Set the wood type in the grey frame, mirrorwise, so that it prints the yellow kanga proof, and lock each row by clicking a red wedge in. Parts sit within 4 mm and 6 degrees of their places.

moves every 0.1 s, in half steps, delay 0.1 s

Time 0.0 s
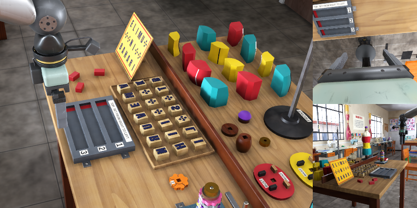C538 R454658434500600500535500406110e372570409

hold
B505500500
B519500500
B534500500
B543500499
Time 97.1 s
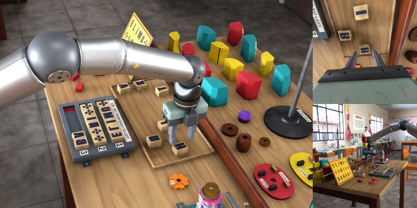C538 R529707465500600500592500538046e459614420

hold
hold
R498522501500494500500
R497544503500490500500
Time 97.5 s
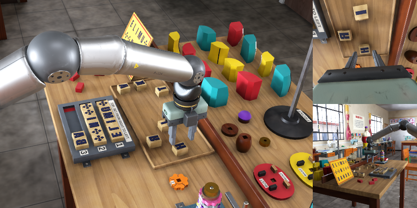C538 R529708465500600500592500540046e459614420

R498542501500492500500
R500524500
R500512500
hold
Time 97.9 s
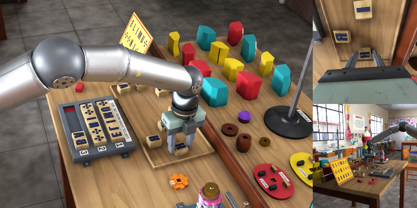C538 R529715466500600500590500543046e461617421

hold
R500498500500500500479
hold
R500500500
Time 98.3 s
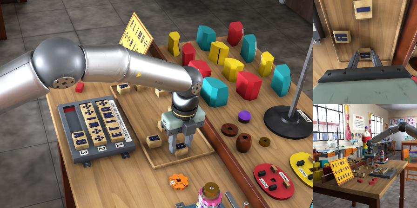C538 R529715466500600500590500543035e461617421

hold
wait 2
R500476500
R500454500500502500500
R488448502500514500500
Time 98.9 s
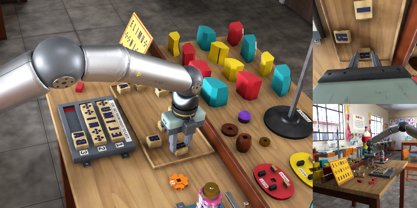C538 R529713466500600500590500543034e460616421

R477454503500528500500e477464493
R458466508502550499500
R444480510502572499500
R433490513502582499500
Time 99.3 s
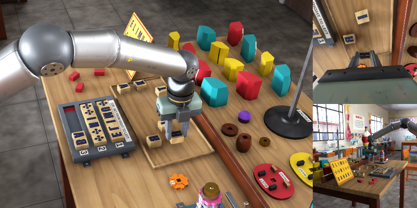C538 R522702467501600500599499514034e452604421

R430498513503586497500
R430500513504588499500
R429500514503588500500
R429500511503588500500
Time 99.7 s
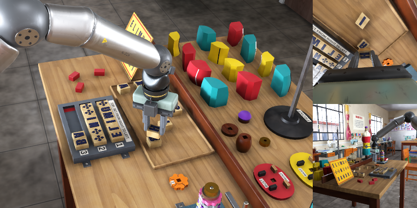C538 R507702470503600501586498450034e440593426

R429500511504588499500
R430500513504588499500
R429500514506588501500
R429500514507588499500
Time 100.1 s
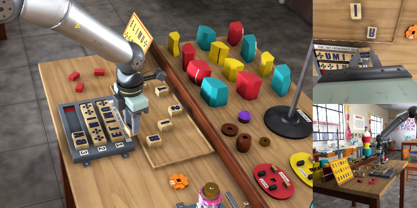C538 R491702473505600502536500407034e428586432

R429498511507588499500
R430498513506588501500
R430500513506588501500
R430502513508588501500
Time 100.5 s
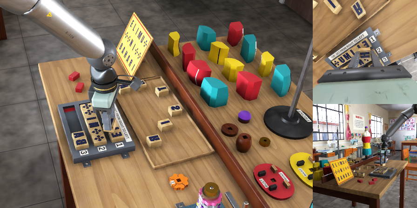C538 R477702475507600503477504403034e418581436

R429500511508588501500
R434502510508582501500
R440508512507574502500
R455514508506556501500
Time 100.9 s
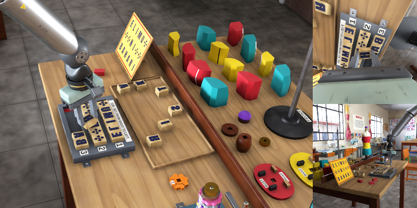C538 R461702478509600504422510438034e407577438

R471516505503536500500
R486510501503518500500
R497504500
hold
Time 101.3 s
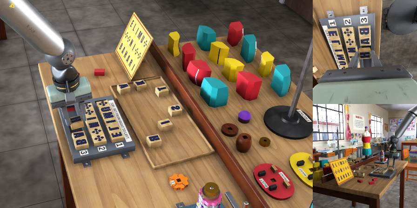C538 R454705479510599504407511465034e403577440

R501500502500500500500
hold
R500502500
R500518500
R502532499
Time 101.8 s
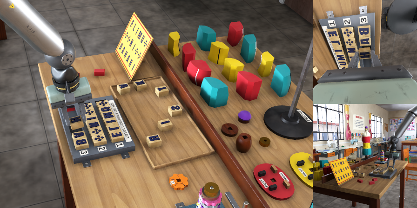C538 R454706479510599504407511465034e404578441

R499528496
R496518495498500501500
R499514496496500511500
R503514497492500519500
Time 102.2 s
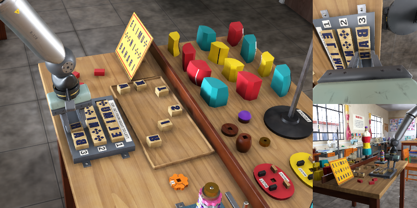C538 R454711478508600503407509465034e408580444

R503510497494500515500
R503506497
hold
hold
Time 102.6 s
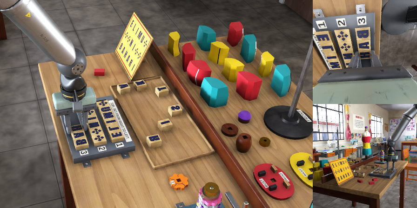C538 R454712478500600501406500465034e411581445

R502494499
R500480500500500497500
R500464503504500489500
R498460504508500481500
